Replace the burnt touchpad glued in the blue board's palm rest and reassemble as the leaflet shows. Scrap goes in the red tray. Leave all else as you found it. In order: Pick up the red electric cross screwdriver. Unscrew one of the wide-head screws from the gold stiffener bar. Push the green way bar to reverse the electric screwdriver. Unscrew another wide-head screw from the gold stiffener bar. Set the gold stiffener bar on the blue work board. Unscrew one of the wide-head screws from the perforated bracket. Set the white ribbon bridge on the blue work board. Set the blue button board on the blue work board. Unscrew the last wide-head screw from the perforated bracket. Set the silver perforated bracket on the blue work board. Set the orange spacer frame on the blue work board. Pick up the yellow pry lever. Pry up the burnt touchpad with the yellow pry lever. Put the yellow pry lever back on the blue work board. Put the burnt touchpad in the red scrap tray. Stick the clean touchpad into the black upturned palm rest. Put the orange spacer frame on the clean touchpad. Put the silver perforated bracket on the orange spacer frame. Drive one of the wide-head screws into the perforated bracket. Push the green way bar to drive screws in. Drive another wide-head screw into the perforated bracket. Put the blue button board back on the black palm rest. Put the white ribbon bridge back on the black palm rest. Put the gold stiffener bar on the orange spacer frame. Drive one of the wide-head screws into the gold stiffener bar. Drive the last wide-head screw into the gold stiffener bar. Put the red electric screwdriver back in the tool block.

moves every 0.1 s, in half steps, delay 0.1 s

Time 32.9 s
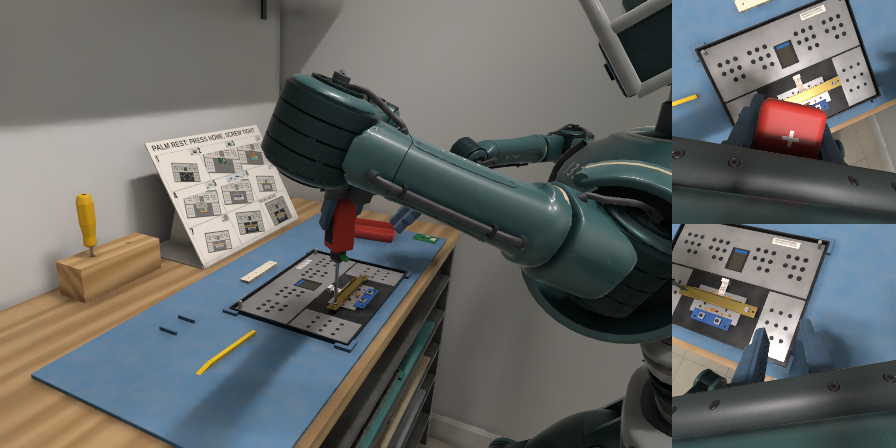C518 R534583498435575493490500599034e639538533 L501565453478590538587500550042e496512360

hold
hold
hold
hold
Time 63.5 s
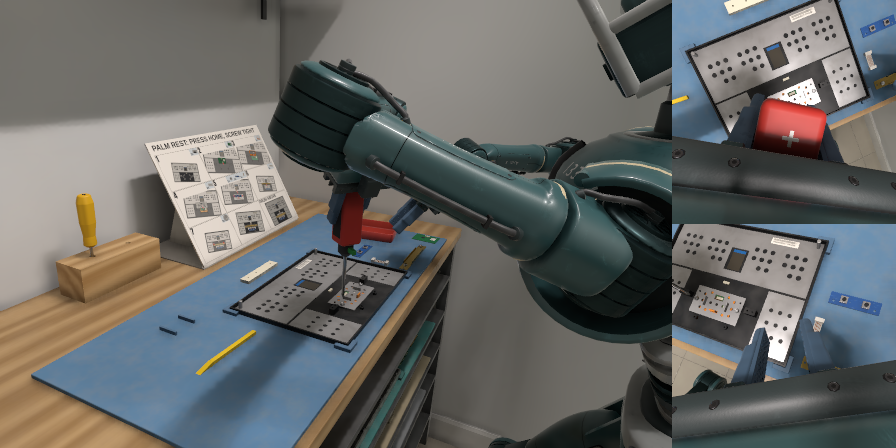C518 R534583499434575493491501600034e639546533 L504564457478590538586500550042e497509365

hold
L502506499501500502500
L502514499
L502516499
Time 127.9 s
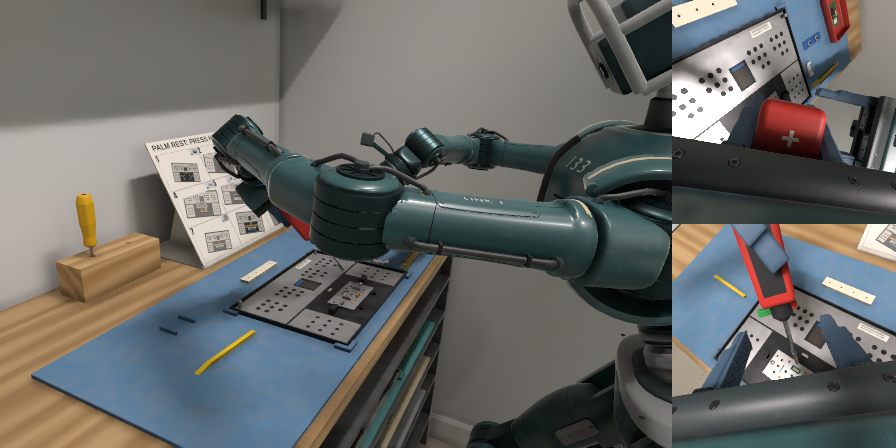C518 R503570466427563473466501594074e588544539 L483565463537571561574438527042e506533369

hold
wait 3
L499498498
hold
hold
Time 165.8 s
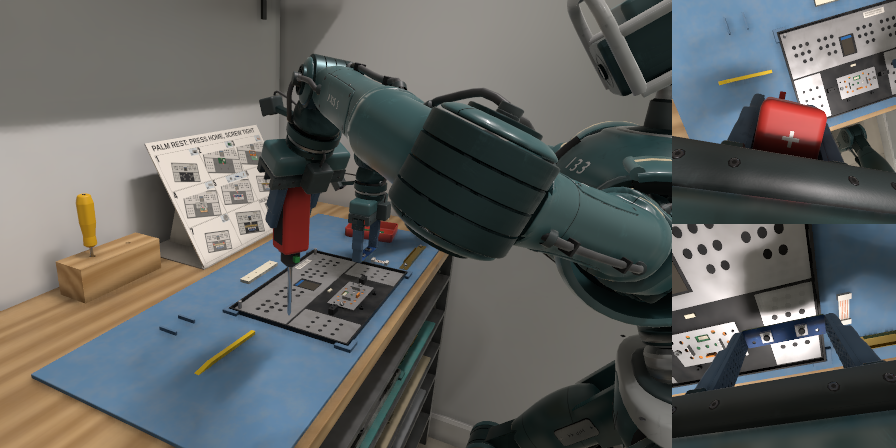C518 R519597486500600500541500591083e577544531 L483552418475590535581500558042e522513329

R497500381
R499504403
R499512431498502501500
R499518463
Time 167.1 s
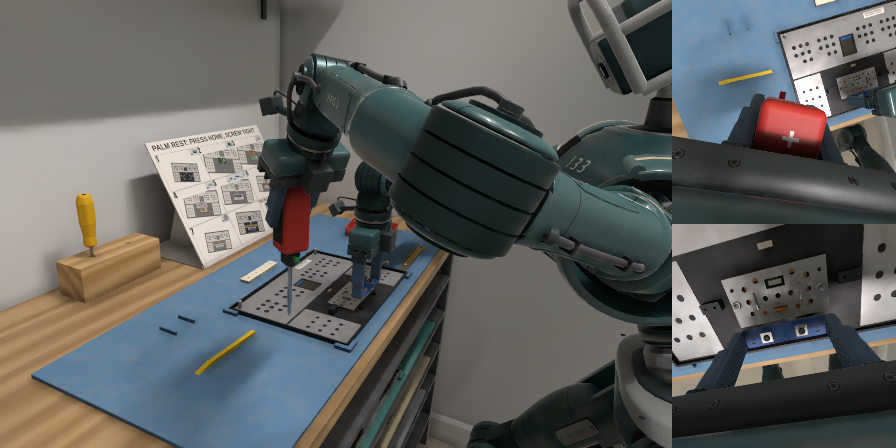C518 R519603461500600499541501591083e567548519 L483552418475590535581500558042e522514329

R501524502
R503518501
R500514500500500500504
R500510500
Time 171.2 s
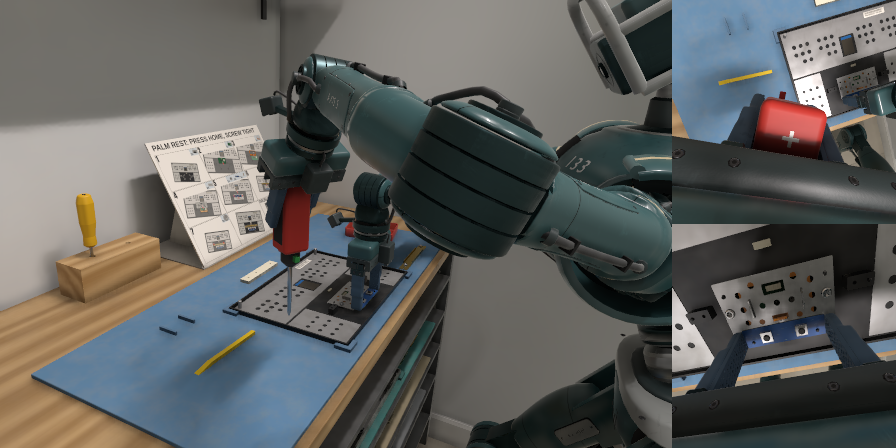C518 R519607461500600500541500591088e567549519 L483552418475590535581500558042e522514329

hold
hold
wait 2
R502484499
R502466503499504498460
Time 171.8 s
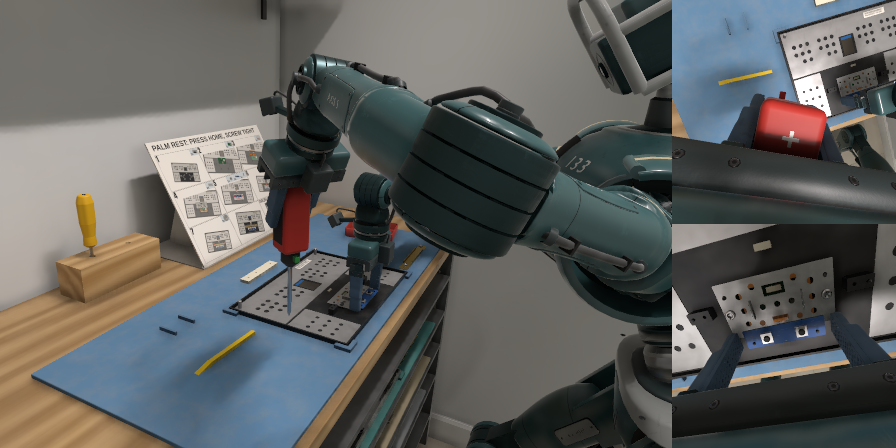C518 R519606461500600500541500591094e567549519 L483553418475590535581500558042e522514329

R505452520500520500460
R512454544500540500464
R516470567500562500500
R518488582500578500500
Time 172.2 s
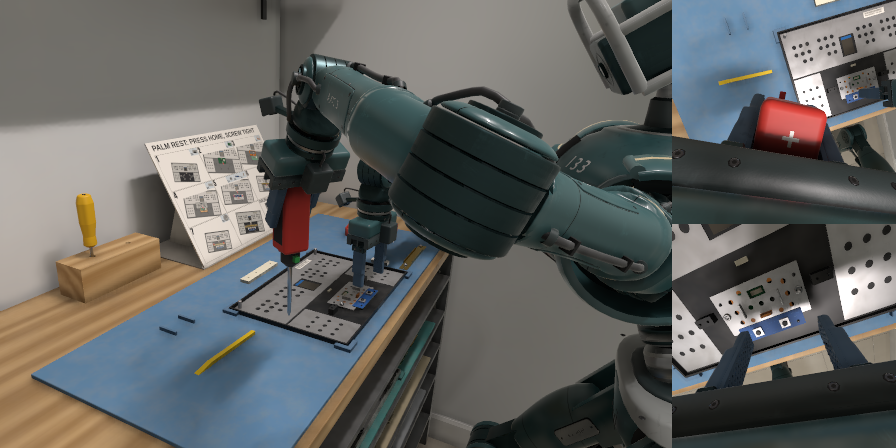C518 R520598467500600500559500581065e569545523 L483552418475590535581500558042e522514329

R520498588500584500500
R521498590500584500500
R521498590500584500500
R521498590500584500500
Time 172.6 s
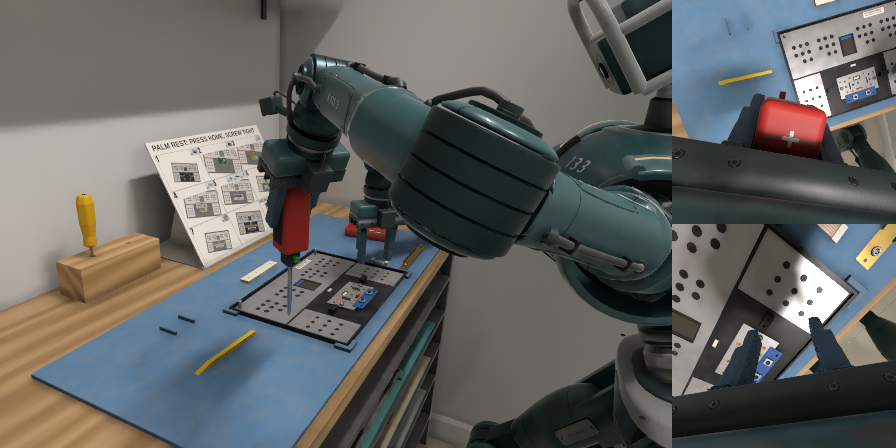C518 R524597487500600500595501531052e580545534 L483552418475590535581500558042e522514329

R521498587500584500500
R521500583500580500500
R516506567499562498500
R511514547500542500500
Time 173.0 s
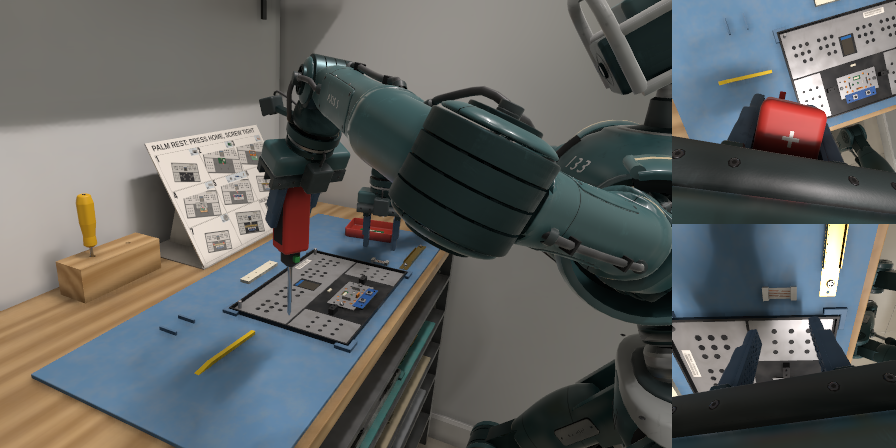C518 R529597506500600499595500468052e594546543 L483552418475590535581500558042e522514329

R504518523502522499500
R502518508
R500510500
R500504500
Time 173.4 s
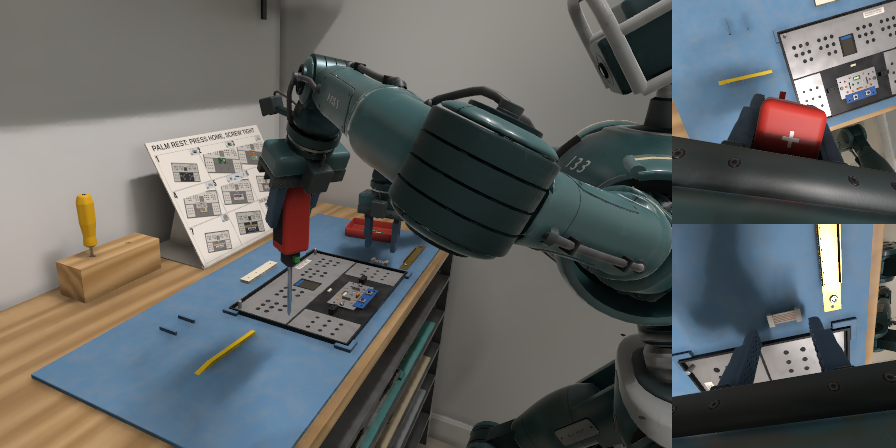C518 R529601509500600500591500459052e596547544 L483552418475590535581500558042e522514329

hold
hold
R500512500
R503526501498500501500
R503532501
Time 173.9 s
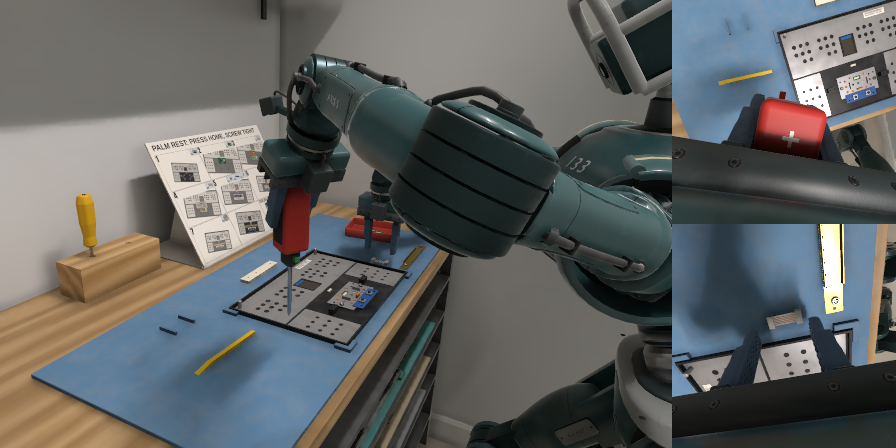C518 R529604509500600500591500459052e596548544 L483552418475590535581500558042e522514329

R501528502
R500522500
R500516500500500500460
R500508500500500500460
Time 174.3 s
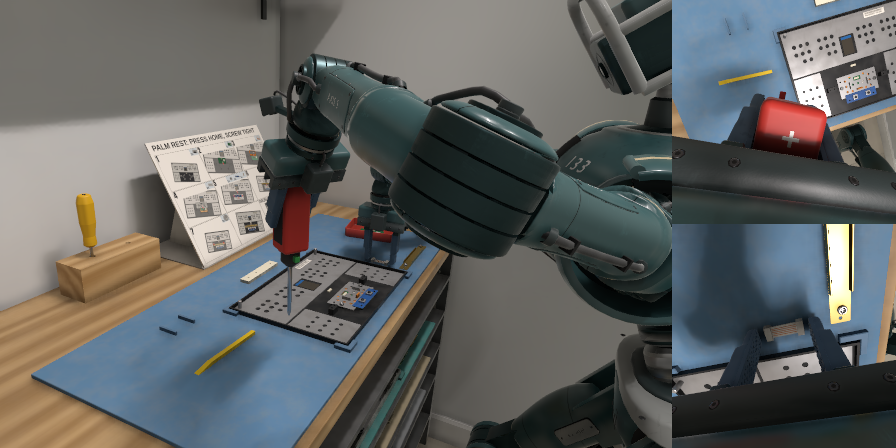C518 R529609510500600499591500459051e597550544 L483552418475590535581500558042e522514329

R502502499500500500460
R502500499501500502460
R500496500500500500490
R500482500500500500490
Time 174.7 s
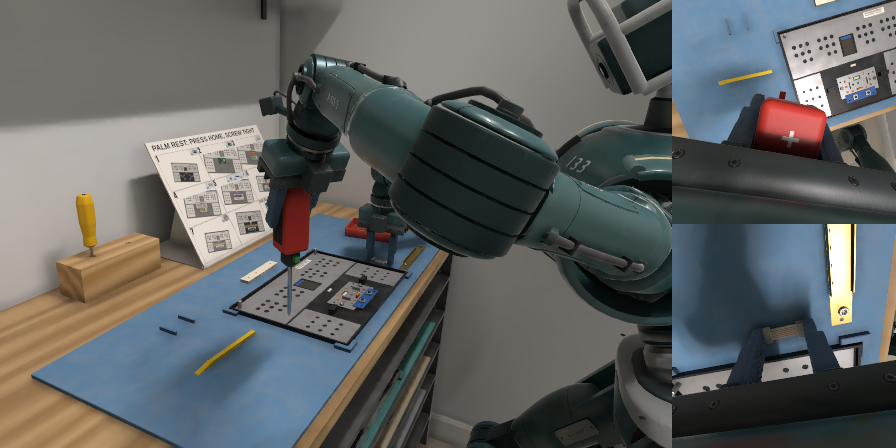C518 R530609509500600499591500459040e597550544 L483552418475590535581500558042e522514329

R498466497500500500490
R490450483
R478444462
R460462433e440478470
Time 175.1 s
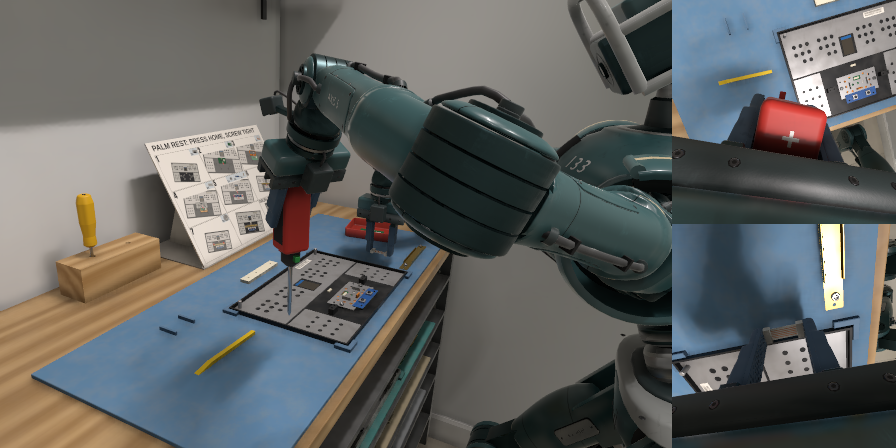C518 R527599505500600499591500459040e593547542 L483552418475590535581500558042e522514329

R446486409e420488452
R439496397 L500498500
R437496398
R440498398
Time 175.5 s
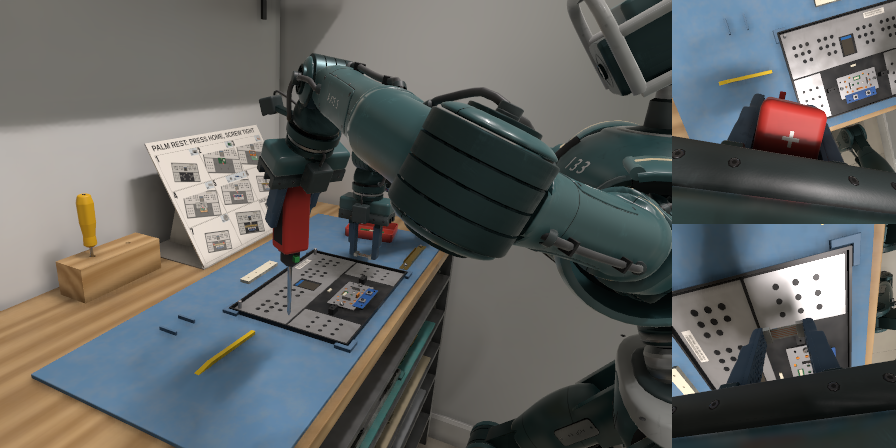C518 R517597487501600500591499459040e580545534 L483552418475590535581500558042e522514329

R444500405
R455506424
R469512448
R485518474
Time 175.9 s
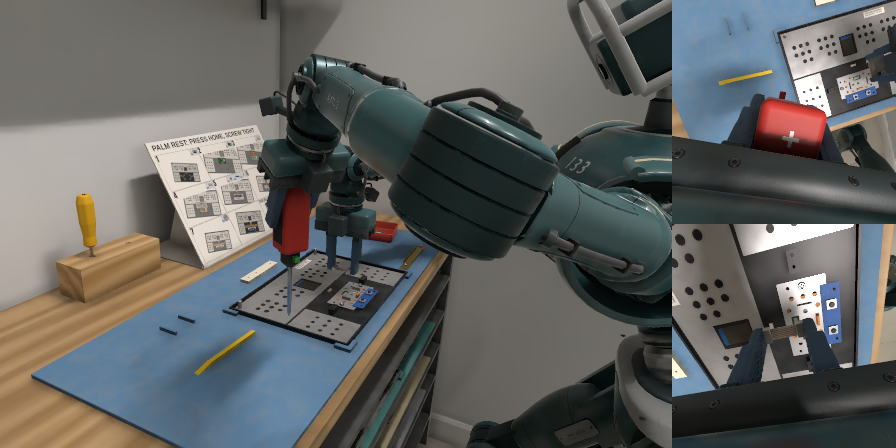C518 R505598468500600500591500459040e564546515 L483553418475590535581500558042e522514329

R495518491
R500512500
hold
hold
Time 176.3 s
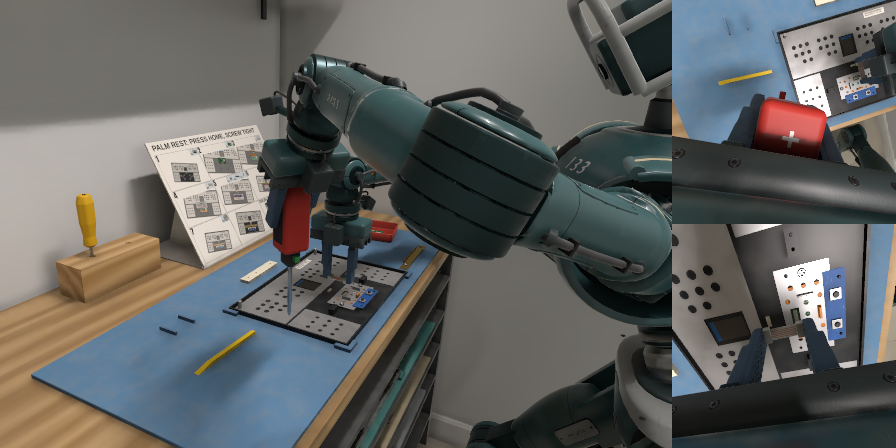C518 R505601467500600499591500459040e564547514 L483552418475590535581500558042e522514329

hold
R498510501500502500500
R497522502
R498526501
R500524500
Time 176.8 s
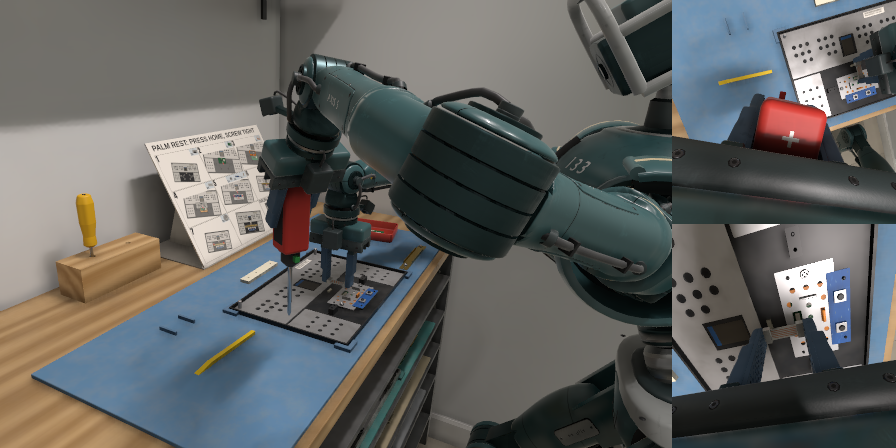C518 R504604467500600499591500458040e564549514 L483553418475590535581500558042e522514329

R500518500
R501514502
R501512502
R500510500
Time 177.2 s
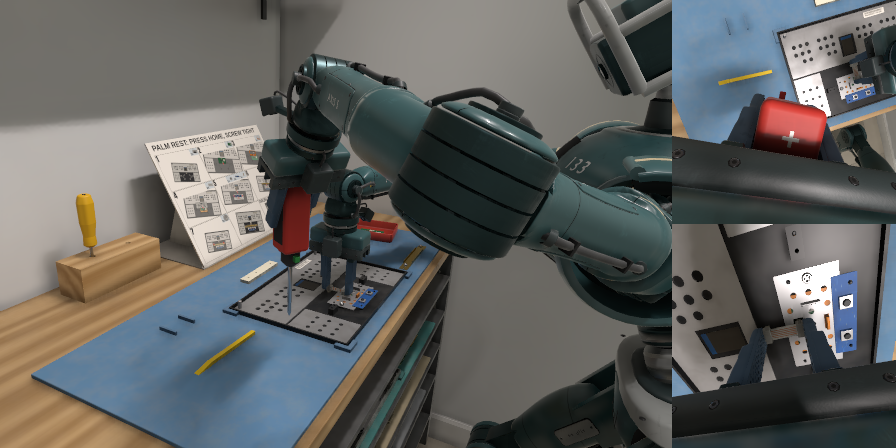C518 R505607467500600499591500458040e564550514 L483552418475590535581500558042e522514329

R500514500
R500518500
hold
hold
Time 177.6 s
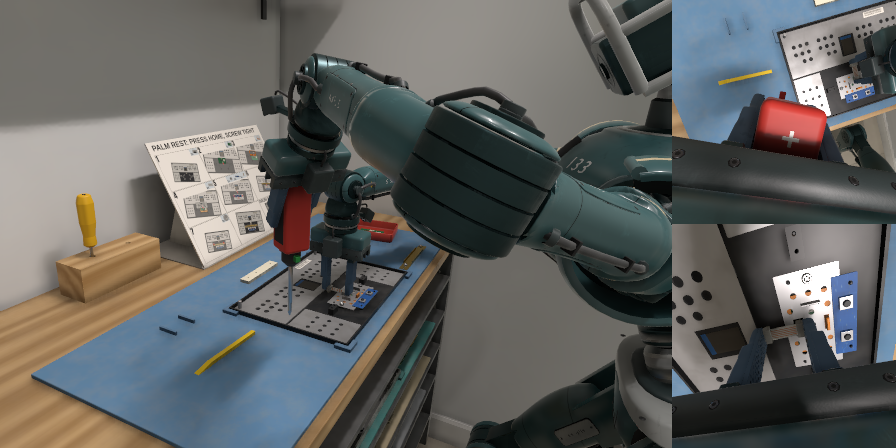C518 R505607467500600499591500458040e564550514 L483552418475590535581500558042e522514329

R498508501
R498500501
R498496501
R497494499
R497492499
hold
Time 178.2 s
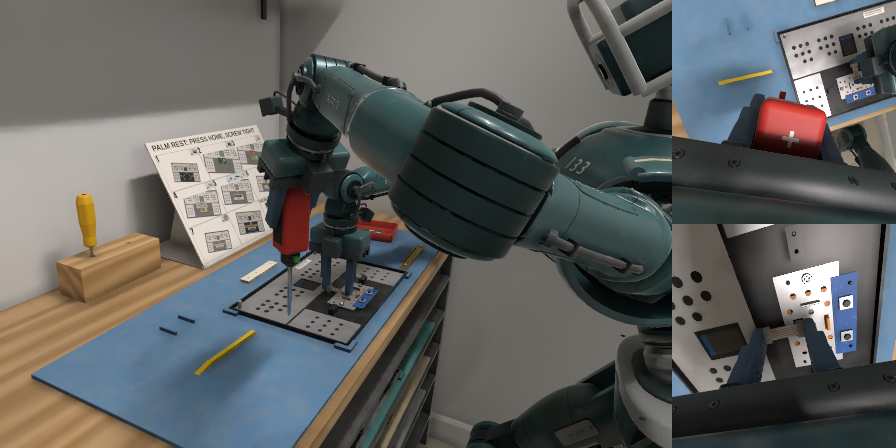C518 R505607467501600499591499458040e564550514 L483553418475590535581500558042e522514329

R498492501501500502500
hold
hold
hold
R497498499
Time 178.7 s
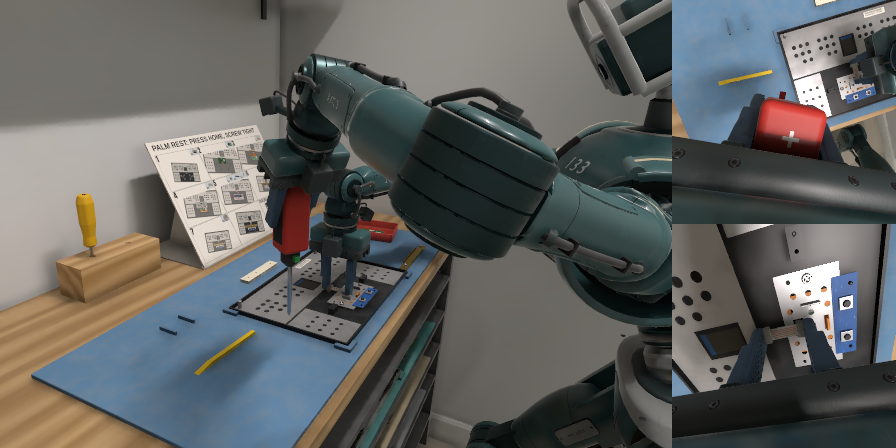C518 R505607467501600499591499458040e564550514 L483552418475590535581500558042e522514329

R497500499501500502512
hold
R500500500
hold
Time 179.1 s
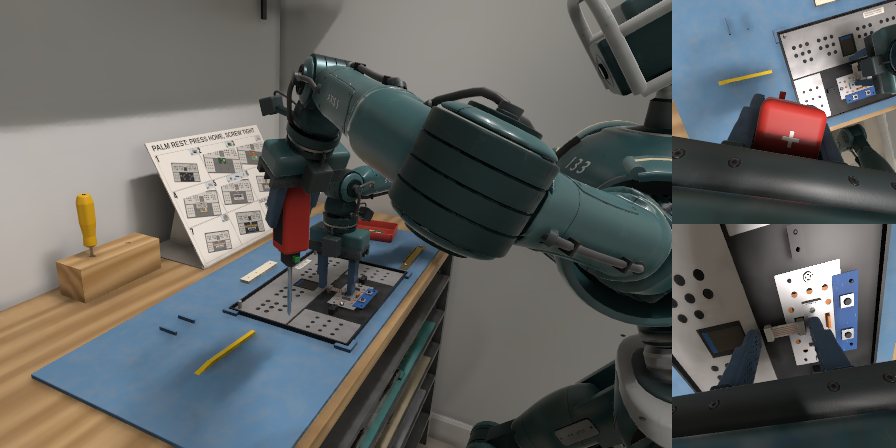C518 R504607467500600499591500458052e564550514 L483552418475590535581500558042e522514329

hold
hold
R500482500
R505464504500500500482
R522454522
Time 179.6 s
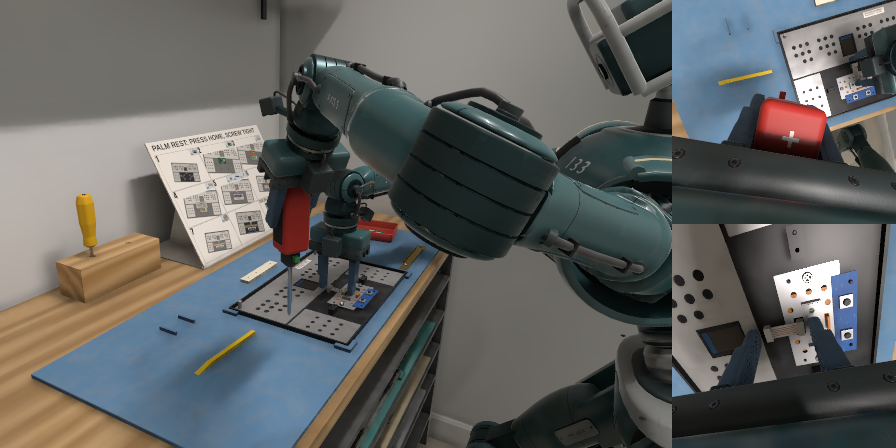C518 R504605467500600499591500458052e564548515 L483553418475590535581500558042e522514329

R543458544
R561472568
R576488581
R583498586
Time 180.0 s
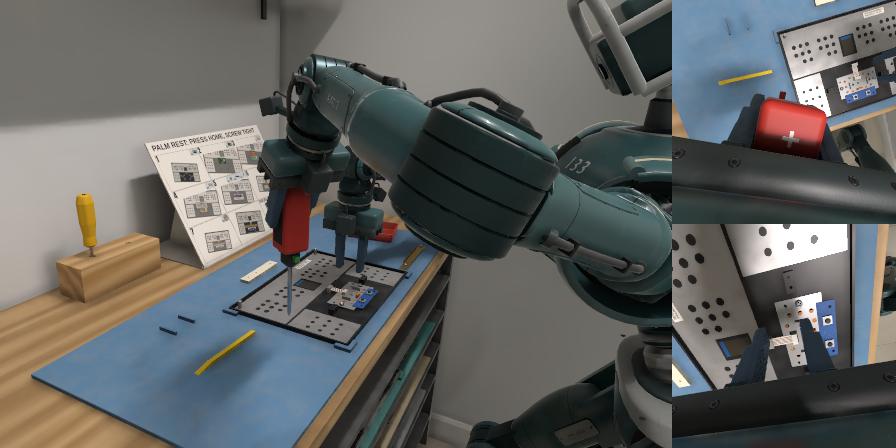C518 R514597479499600500591501458034e575545529 L483553418475590535581500558042e522514329

R584500587
R584500587
R584498587501500497500
R582498588
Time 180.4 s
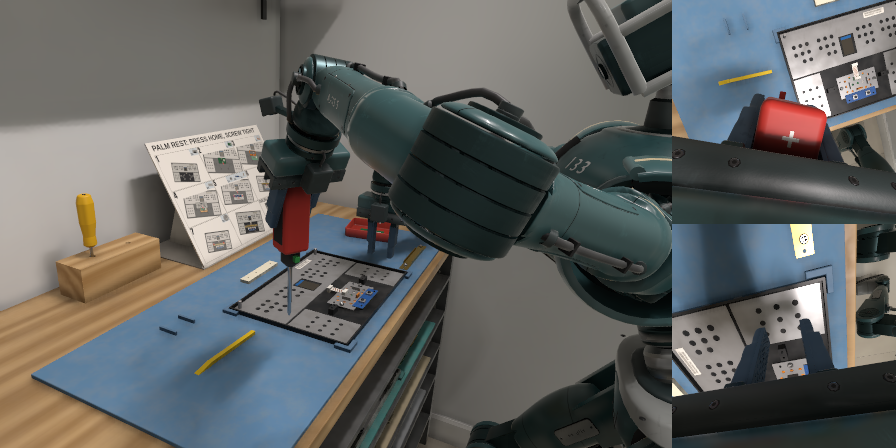C518 R532597497499600500591500458034e596545544 L483553418475590535581500558042e522514329

R579500583
R565508566
R543514544
R521518524
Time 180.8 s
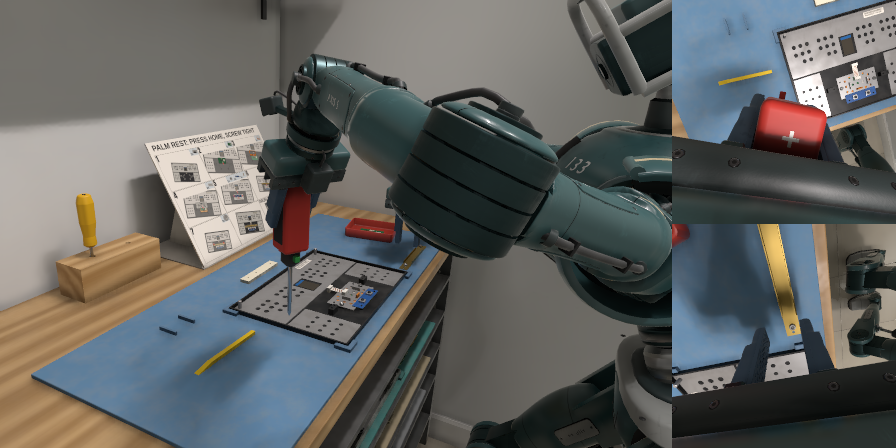C518 R547598513500600500591500458034e614545550 L483552418475590535581500558042e522514329

R508518509
R501512502
hold
hold
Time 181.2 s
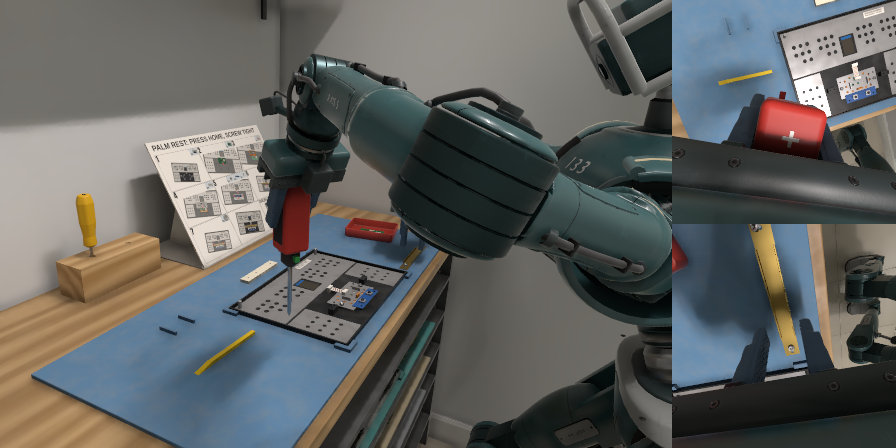C518 R549601515500600500591500458034e615546550 L483553418475590535581500558042e522514329

hold
R501514502
R501530502
R501538502
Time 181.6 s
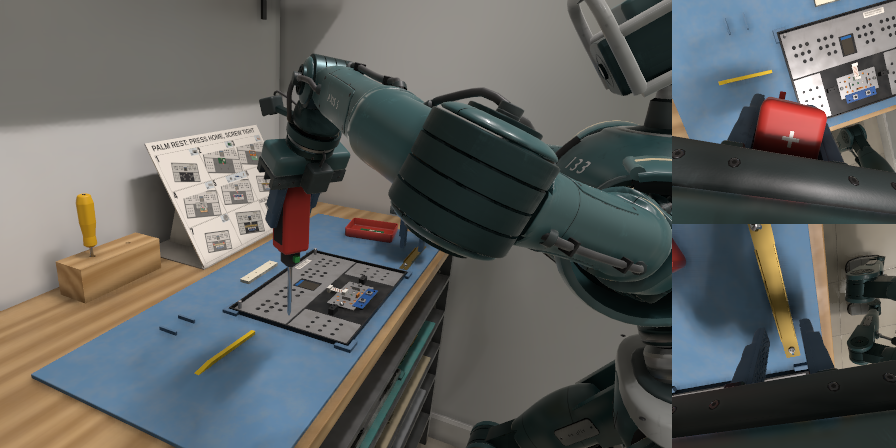C518 R549603515500600500591500458034e615546550 L483552418475590535581500558042e522514329

R501536502
R501526502
R500518500500500500466
R500508500
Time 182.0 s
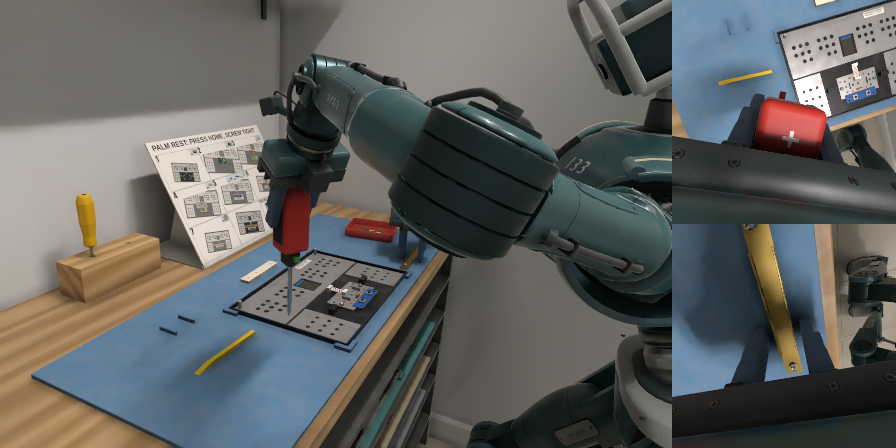C518 R549609516500600500591500458034e616549550 L483552418475590535581500558042e522514329

hold
hold
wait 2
R502502499
R502486499
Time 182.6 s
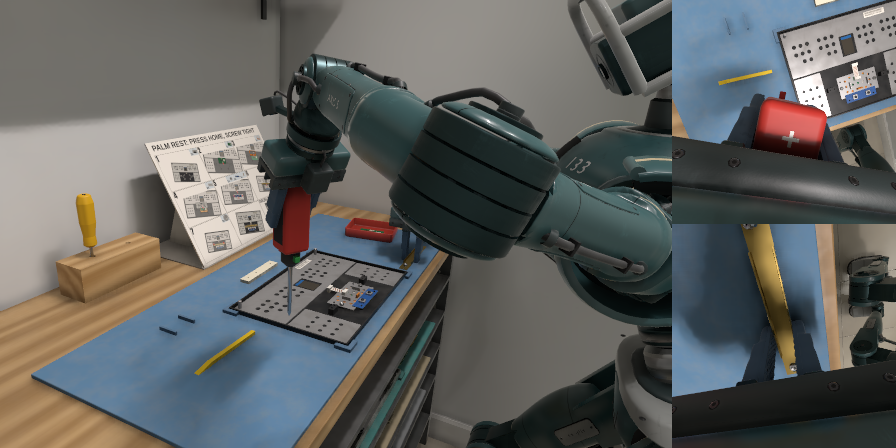C518 R549609516500600500591500458019e615549550 L483552418475590535581500558042e522514329

R500464496
R488438484
R472428465e459474494
R451452434e424482482
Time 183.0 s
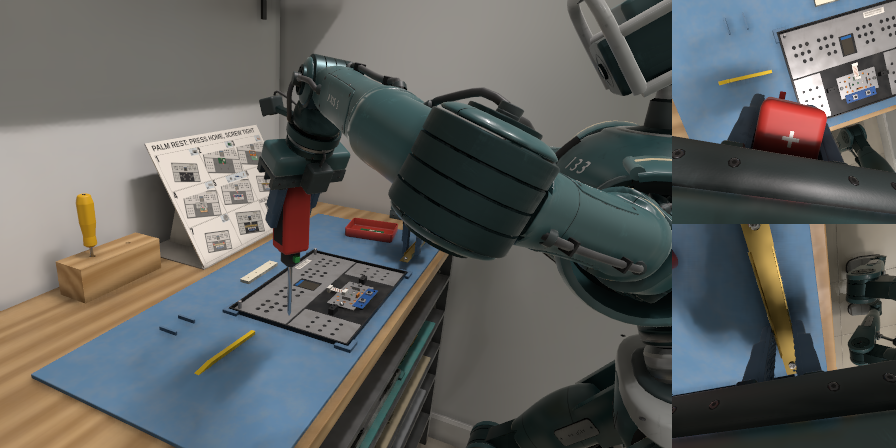C518 R547600513500600500591500458019e611545549 L483552418475590535581500558042e522514329

R432480408e396498466
R422498395e386502453
R421498394e388504441
R422498393e395500432
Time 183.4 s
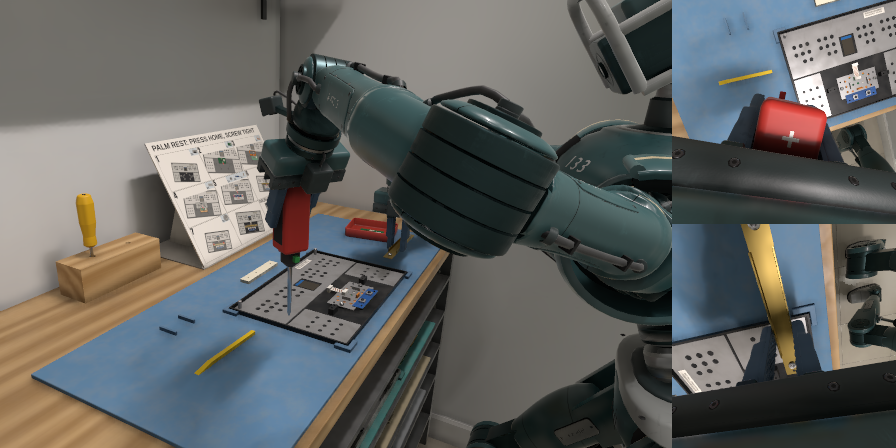C518 R533596494501600500591499458019e588545539 L483553418475590535581500558042e522514329

R422498395499500503500e400498422
R422498395e411502416
R425498398e418498409
R437504414
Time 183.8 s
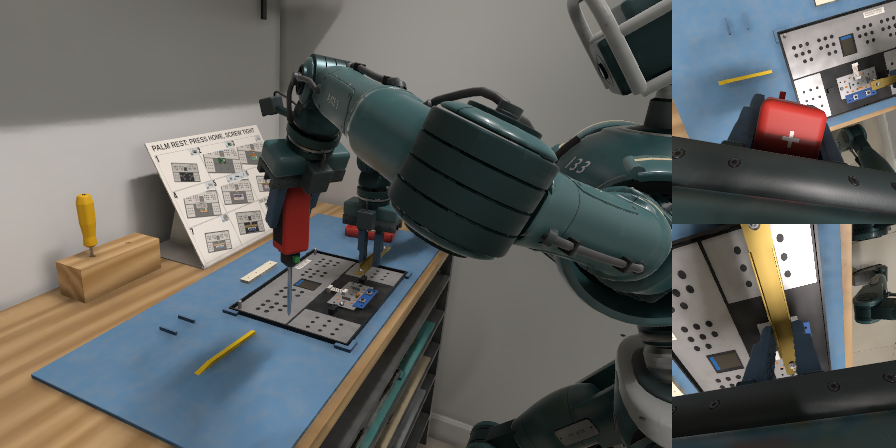C518 R518596474501600500591499458019e572545526 L483552418475590535581500558042e522514329

R451508436
R473514467
R491518489
R498512501
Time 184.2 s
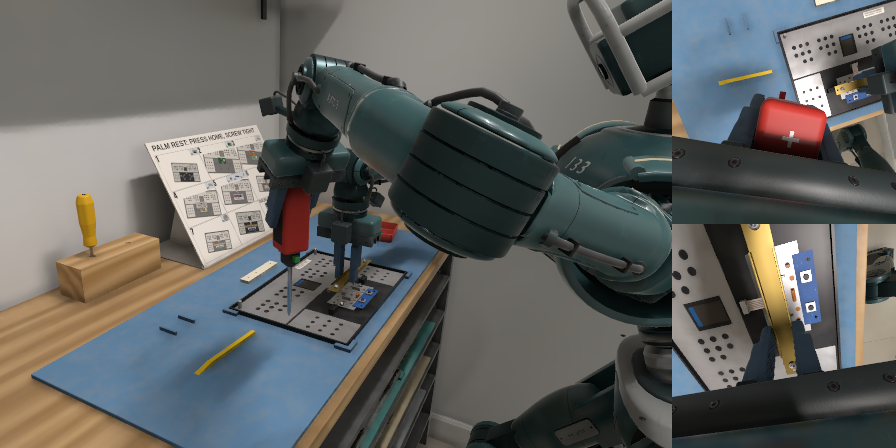C518 R508598459500600500591500458019e562546512 L483552418475590535581500558042e522514329

hold
hold
hold
R501514502500498500500
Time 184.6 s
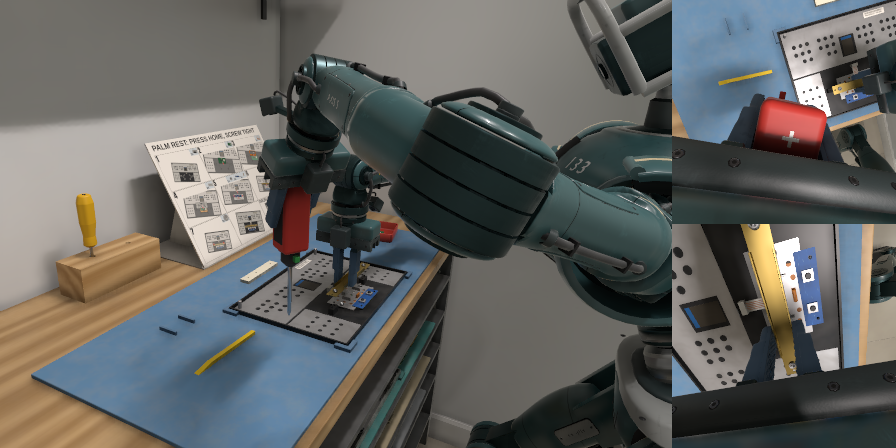C518 R508599459500600500591500458019e562546512 L483552418475590535581500558042e522514329

R501526502
R501530502
R500524500
R500518500
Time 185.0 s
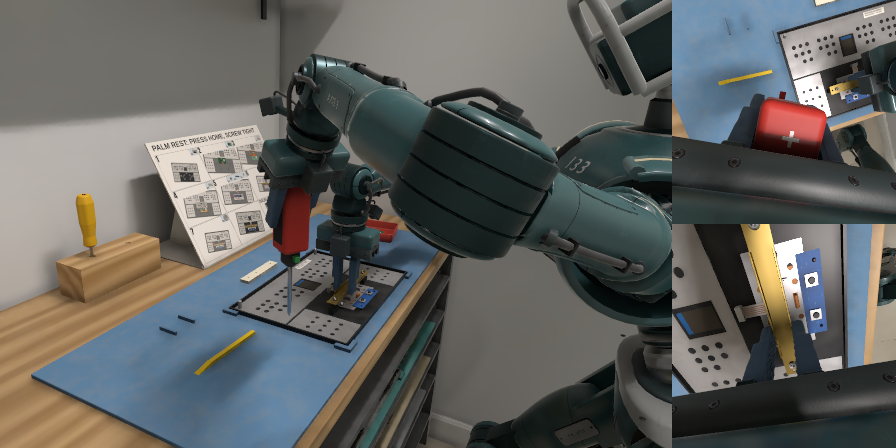C518 R508604459500600500591500459019e562548512 L483553418475590535581500558042e522514329

R500514500500500500515
hold
hold
hold
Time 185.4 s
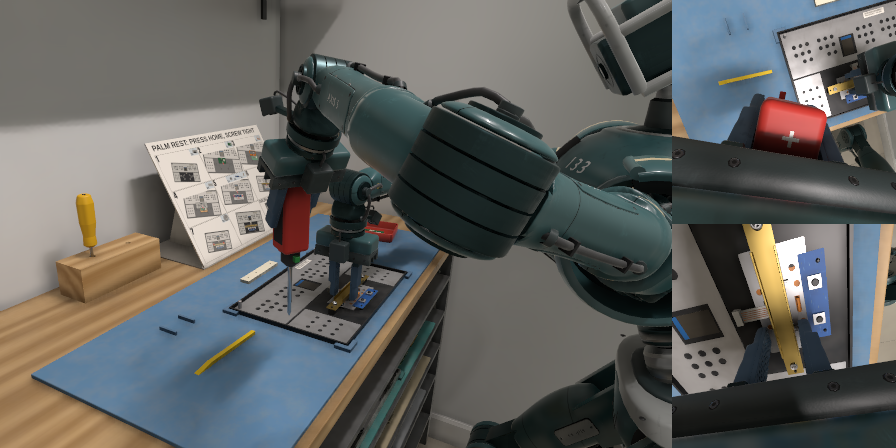C518 R508606459500600500591500459034e563549512 L483552418475590535581500558042e522514329

hold
hold
R500480500
R503462505503494501500 L502498503
R513456522511470507500 L509500515500502500500
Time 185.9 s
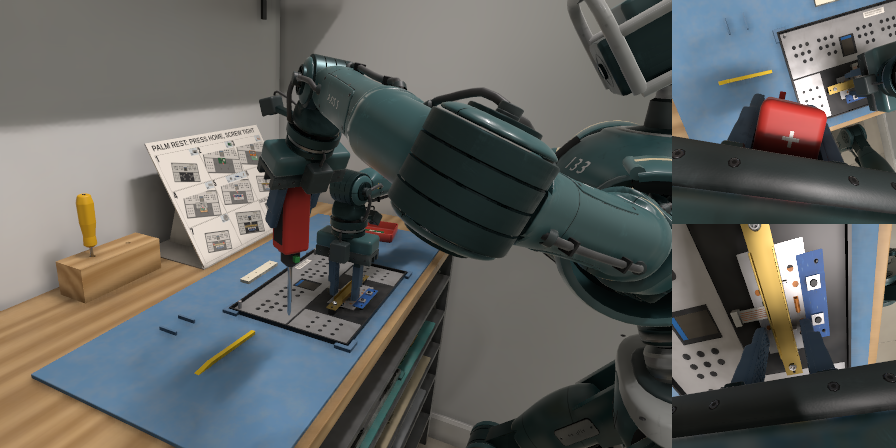C518 R508604460500600500591500459034e562547512 L483553418475590535581500558042e522514329

R524460541519446512500 L518502534
R533466555525430518500 L531502561500502500500e484476544
R536474560527422519500 L543504584500504500500e479468563
R537478562527420519500 L551506598e477468579
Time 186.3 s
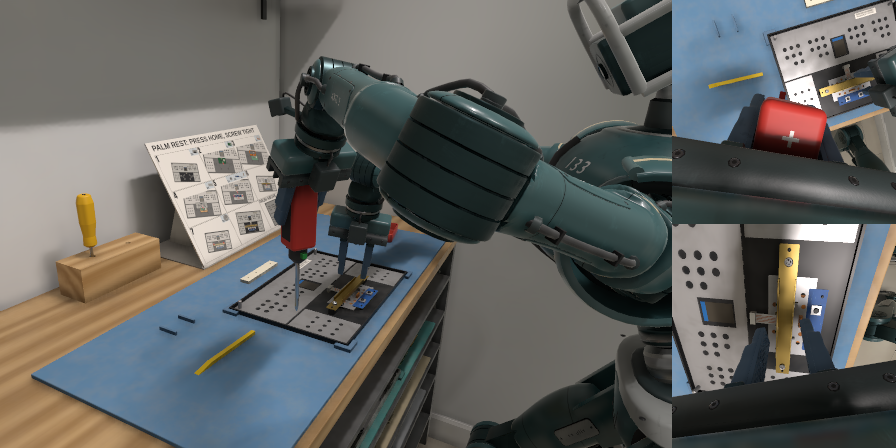C518 R512596467489599510599512493034e567542520 L486553425476590536582500557042e520511334

R536478560528420520500 L555508605500504500500e479472589
R536478557530418519500 L554506607500504500500e484474598
R535478556530418519500 L554506607500504500500e488478602
R534476554530420519500 L554508607503504501500e494482604
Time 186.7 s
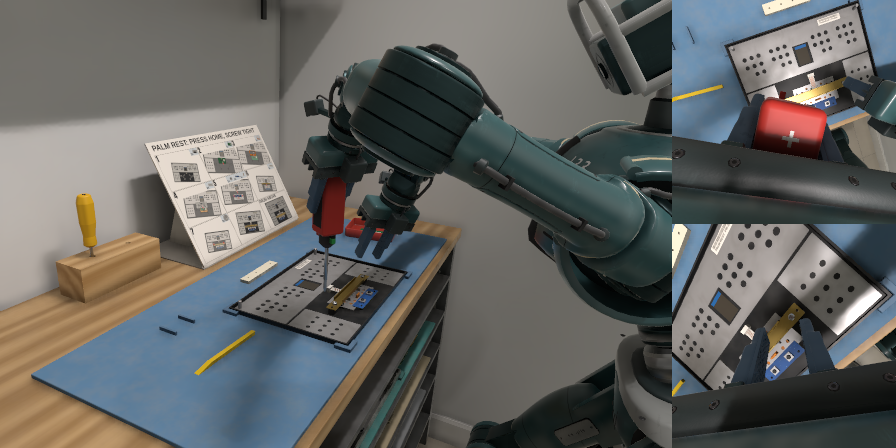C518 R520592480465592517581521554034e580536534 L497555447477590536584500555042e515505353

R537476555530420519500 L557508608503506501500e502484606
R538478552529420518500 L555506605500506500500e509490606
R537478548528422516500 L552508599500504500500e514496603
R532482539523434515500 L542512579e514502582
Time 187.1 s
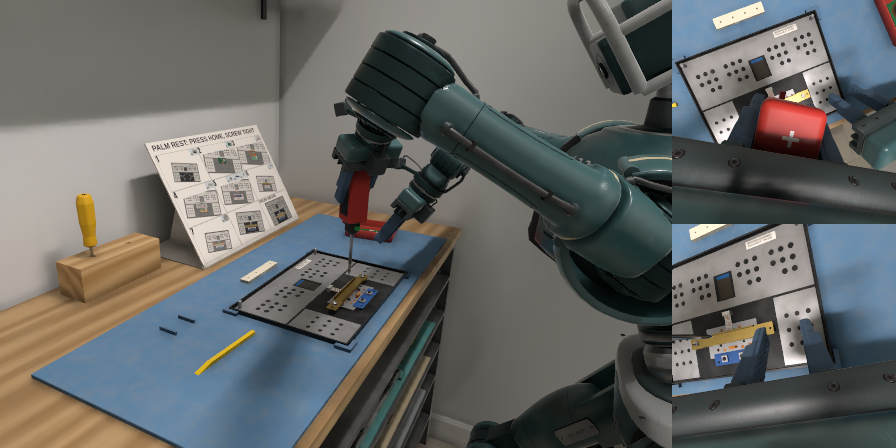C518 R529586493442581505525512596034e611534550 L510557473478590536586500552042e516502382

R523486531517452513500 L527514554503502501500e509506555
R514492520512468509500 L511516526e505506527
R509496511509480504500 L502518508
R505498504 L500510500500500500500
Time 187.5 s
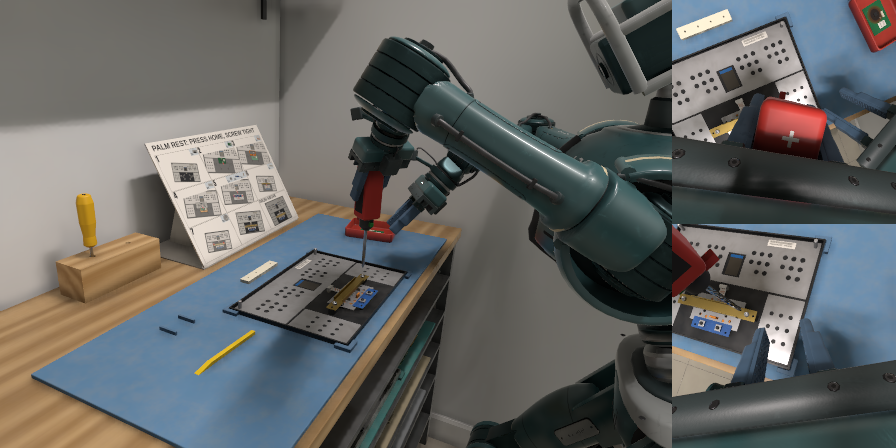C518 R533583499435576494494502600034e625535552 L515561484478590537586500551042e517503390

hold
hold
L499504498
L499510498499500498500
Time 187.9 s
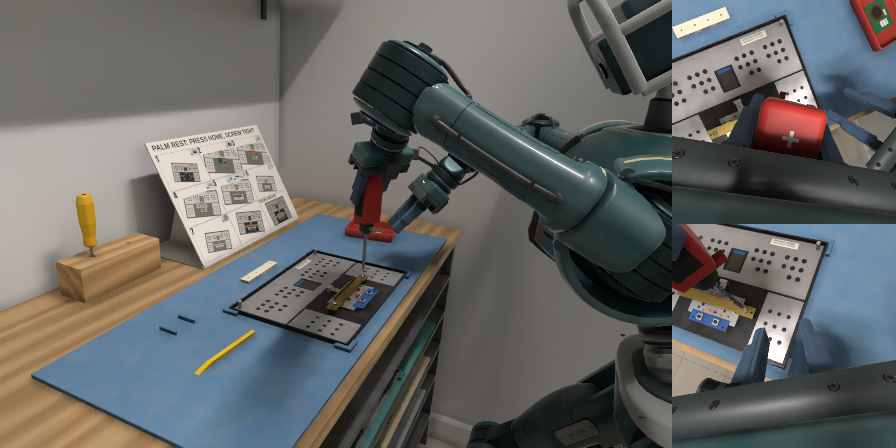C518 R534583499435576493490500600034e626535552 L515562484478590537586500551042e517503390

L501514497
L501512497
L501514497
L502516499
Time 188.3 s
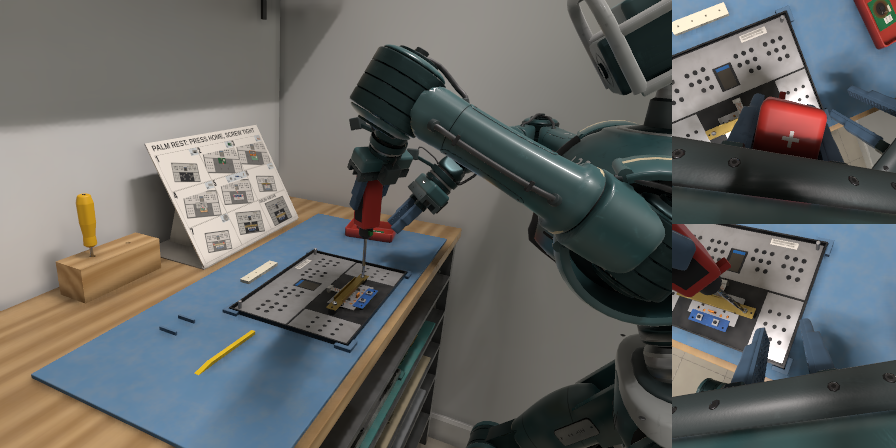C518 R534583499435576493490500600034e626535552 L515565483479590537586500551042e516505390

hold
hold
hold
L500516500
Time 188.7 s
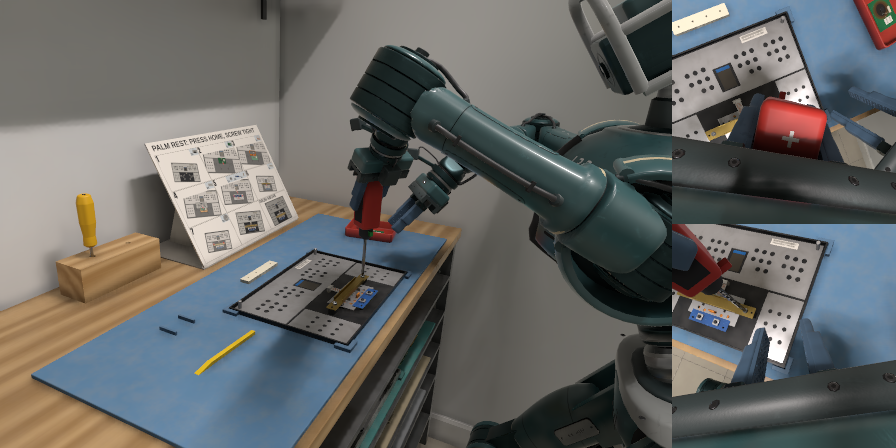C518 R534583499435576494490500600034e626535552 L515565483478590537586500551042e516505390

hold
hold
hold
hold
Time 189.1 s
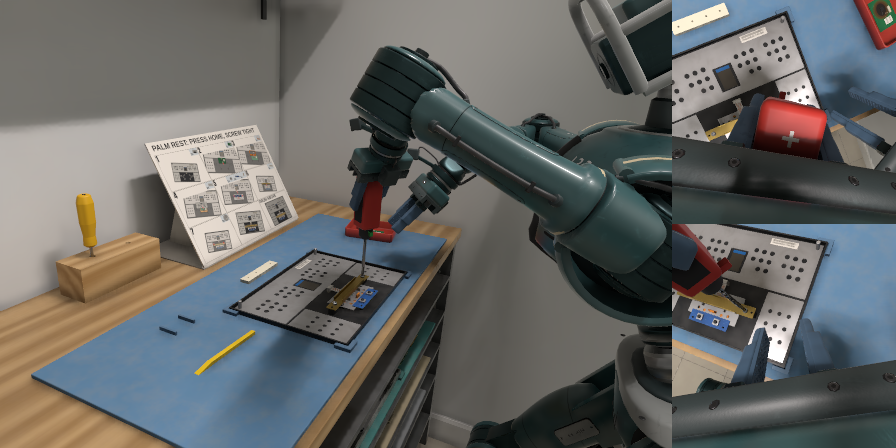C518 R534583499435576494490500600034e626535552 L515565483478590537586500551042e516505390

hold
hold
hold
hold
